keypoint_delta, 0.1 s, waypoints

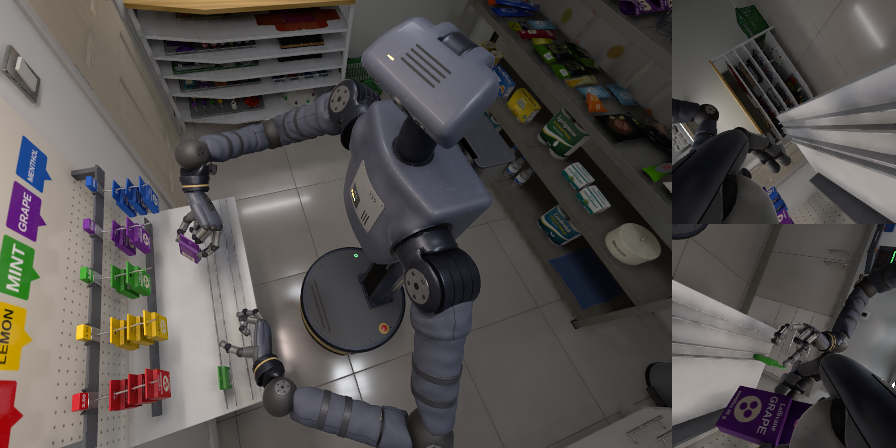R -291 718 310, -51 56 -65, 85 24 -46, 47, tips 16 13 125, 24 75 125, 6 75 126, -10 43 56, -22 41 51. L -184 828 128, -91 28 30, -37 -27 -89, 62, tips 15 -8 124, 24 -85 125, 6 -85 126, -10 -41 66, -22 -39 60. Base. Camera 948, 8 88 47, 100 -9 0

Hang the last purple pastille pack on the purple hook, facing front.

R502497490500512520468500520t500512498i499494500m500494499r500500500l500500500 L506501518502504459482500477t500500500i500500500m500500500r500500500l500500500 B500500500
